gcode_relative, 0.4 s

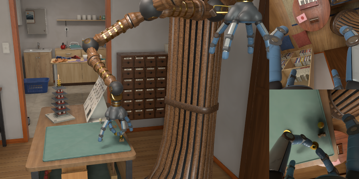R 481 -121 61, 0 -1 -100, 8 100 -1, 21, tips 0 -20 163, 116 0 177, 1 20 163, -116 0 177. L 473 564 607, 0 0 -100, 0 -100 0, 195, tips 0 110 179, 110 0 179, 0 -110 179, -110 0 179. Base. Camera 1467 984 721, -69 -67 -25, -70 72 1

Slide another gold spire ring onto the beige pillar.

T1 G91 G1 X1.7 Y-61.3 Z32.3 A0.0 B0.0 C0.0 S6.2
